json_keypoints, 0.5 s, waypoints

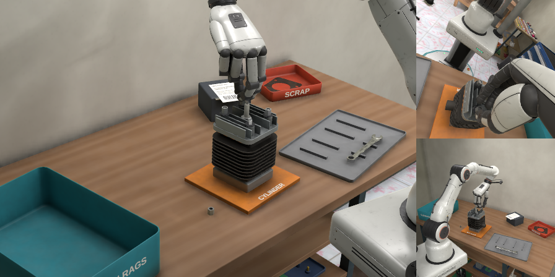R 550 163 220, 1 2 -100, -100 4 -1, 11, tips 21 50 177, 34 82 178, 9 83 177, -14 60 80, -31 59 72. Base. Camera -661 964 904, 75 -44 -49, -49 -87 2
{"arm": {"points": [549.6, 161.3, 339.7, 566.1, 162.5, 219.8, 534.8, 163.9, 219.6], "thumb": [21.1, 49.9, 176.6], "index": [33.7, 82.4, 177.9], "middle": [8.6, 82.6, 177.2], "ring": [-14.0, 60.4, 79.9], "little": [-30.9, 58.9, 72.4]}, "base": [0.0, 0.0, 0.000]}

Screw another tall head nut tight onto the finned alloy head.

{"arm": {"points": [549.4, 164.9, 336.9, 558.7, 180.0, 217.1, 539.9, 152.6, 216.7], "thumb": [21.2, 49.0, 176.6], "index": [33.7, 83.3, 178.0], "middle": [8.6, 83.8, 178.2], "ring": [-13.9, 57.5, 90.1], "little": [-31.0, 56.8, 81.2]}, "base": [-0.4, -0.1, 0.000]}
